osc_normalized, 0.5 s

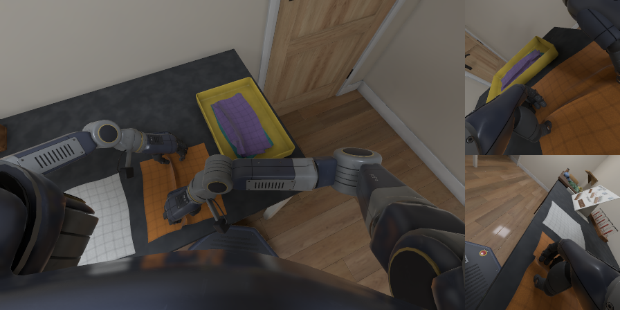R 188 153 14, 0 2 -100, -44 90 2, 30, tips 16 29 123, 21 73 125, 4 74 125, -13 70 122, -28 72 109. L 363 234 15, 1 -2 -100, -44 90 -2, 33, tips 15 -27 123, 21 -72 125, 4 -77 125, -13 -70 122, -27 -71 109. Base. Head 6 64. Camera 93 7 653, 43 4 -90, 10 -99 0

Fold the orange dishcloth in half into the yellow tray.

[0.000, 0.000, 0.000, 0.000, 0.000, 0.000, -0.19, -0.004, -0.091, -0.001, 0.000, 0.049, -0.001, 0.000, 0.054, 0.002, 0.000, 0.071, 0.000, -0.001, 0.062, 0.000, 0.000, 0.000, 0.000, 0.000, 0.000, 0.000, -0.17, -0.001, 0.087, 0.004, 0.000, -0.046, -0.001, 0.002, -0.042, 0.002, 0.000, -0.060, 0.000, 0.000, -0.064, 0.000, 0.000, 0.000, 0.000, 0.000, 0.000]
